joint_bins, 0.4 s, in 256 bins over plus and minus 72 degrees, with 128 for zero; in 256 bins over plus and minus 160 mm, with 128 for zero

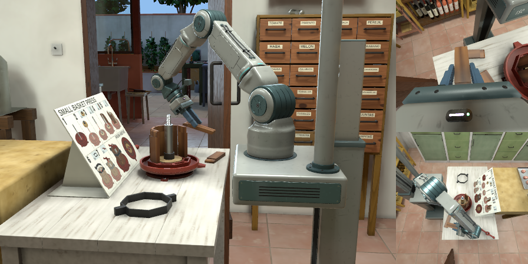R joints 45 45 3 89 -21 85 -18, 335 -359 133, -65 15 -75, 25 97 -2, 37. Torso joints 517. Base. Camera 139 1315 456, 11 -97 -21, -99 -11 0

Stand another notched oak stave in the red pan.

130 103 133 148 146 118 146 62 127 128 128 128
